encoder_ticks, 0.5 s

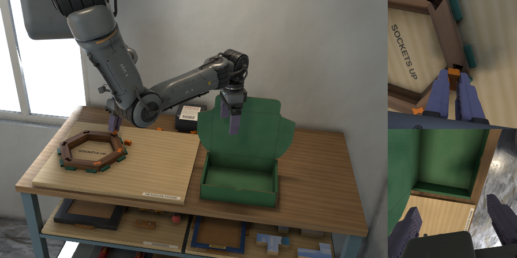R joints 15 -9 -30 80 -1 -97 32, 463 13 271, 0 0 -100, 0 -100 0, 94. L joints -14 53 -42 89 -48 -31 38, 103 352 78, -25 -10 -96, 75 62 -26, 15. Torso joints 735. Base. Camera 64 -1164 1007, 20 83 -53, 98 -21 3
2222,1943,1708,2953,2034,940,2417,94,1890,2653,1567,3065,1499,1698,2482,15,735,0,0,2048

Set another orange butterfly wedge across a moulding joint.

2222,1943,1708,2953,2034,940,2417,94,1893,2644,1562,3042,1511,1705,2464,0,735,0,0,2048
